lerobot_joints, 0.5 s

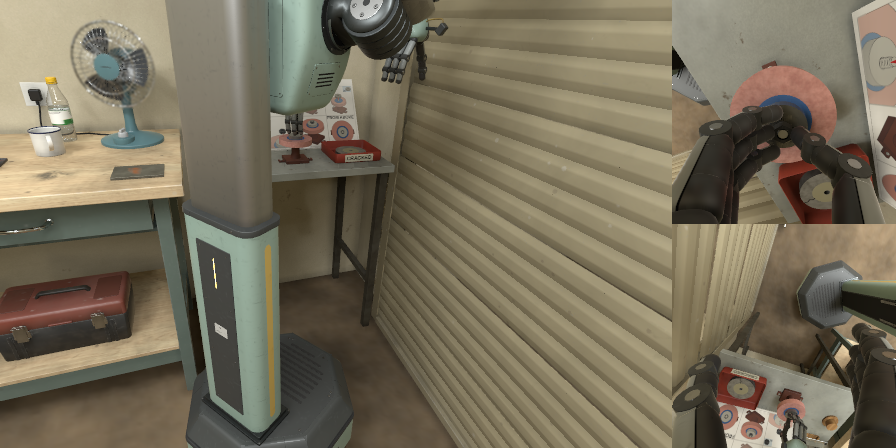R joints -29 142 56 132 -65 40 8, 384 -175 1216, -1 0 -100, -99 16 1, 126, tips 0 -75 145, 23 74 147, 0 74 147, -23 74 147. L joints 107 51 -123 115 -68 1 1, 461 279 971, -1 1 -100, 87 48 0, 14, tips 0 16 145, 23 -10 145, 0 -16 147, -23 -10 145. Torso joints 822. Base. Camera -644 -625 1326, 75 47 -46, 56 -83 6
{"right_j1.pos": -29.1, "right_j2.pos": 142.5, "right_j3.pos": 56.2, "right_j4.pos": 131.6, "right_j5.pos": -64.6, "right_j6.pos": 39.8, "right_j7.pos": 8.2, "right_grip.pos": 100, "right_thumb_x.pos": 0.0, "right_thumb_y.pos": -75.3, "right_thumb_z.pos": 145.1, "right_index_x.pos": 23.0, "right_index_y.pos": 73.6, "right_index_z.pos": 146.7, "right_middle_x.pos": 0.0, "right_middle_y.pos": 73.6, "right_middle_z.pos": 146.7, "right_ring_x.pos": -23.0, "right_ring_y.pos": 73.7, "right_ring_z.pos": 146.7, "left_j1.pos": 106.8, "left_j2.pos": 50.5, "left_j3.pos": -123.1, "left_j4.pos": 115.2, "left_j5.pos": -68.1, "left_j6.pos": 1.2, "left_j7.pos": 0.8, "left_grip.pos": 11, "left_thumb_x.pos": 0.0, "left_thumb_y.pos": 15.7, "left_thumb_z.pos": 144.5, "left_index_x.pos": 23.0, "left_index_y.pos": -10.5, "left_index_z.pos": 144.8, "left_middle_x.pos": 0.0, "left_middle_y.pos": -16.4, "left_middle_z.pos": 147.0, "left_ring_x.pos": -23.0, "left_ring_y.pos": -9.7, "left_ring_z.pos": 144.7, "t1.pos": 822.4, "forward.pos": 0.0, "left.pos": 0.0, "turn_left.pos": 0.0}

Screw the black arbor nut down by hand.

{"right_j1.pos": -29.2, "right_j2.pos": 142.4, "right_j3.pos": 56.2, "right_j4.pos": 131.7, "right_j5.pos": -64.5, "right_j6.pos": 39.7, "right_j7.pos": 8.3, "right_grip.pos": 100, "right_thumb_x.pos": 0.0, "right_thumb_y.pos": -75.3, "right_thumb_z.pos": 145.1, "right_index_x.pos": 23.0, "right_index_y.pos": 73.6, "right_index_z.pos": 146.8, "right_middle_x.pos": 0.0, "right_middle_y.pos": 73.6, "right_middle_z.pos": 146.8, "right_ring_x.pos": -23.0, "right_ring_y.pos": 73.6, "right_ring_z.pos": 146.8, "left_j1.pos": 108.4, "left_j2.pos": 49.4, "left_j3.pos": -125.6, "left_j4.pos": 115.2, "left_j5.pos": -66.5, "left_j6.pos": 2.1, "left_j7.pos": -64.9, "left_grip.pos": 0, "left_thumb_x.pos": 0.0, "left_thumb_y.pos": 9.2, "left_thumb_z.pos": 142.0, "left_index_x.pos": 23.0, "left_index_y.pos": -11.5, "left_index_z.pos": 144.8, "left_middle_x.pos": 0.0, "left_middle_y.pos": -6.3, "left_middle_z.pos": 144.0, "left_ring_x.pos": -23.0, "left_ring_y.pos": -9.9, "left_ring_z.pos": 144.9, "t1.pos": 823.2, "forward.pos": 0.1, "left.pos": 0.0, "turn_left.pos": 0.0}
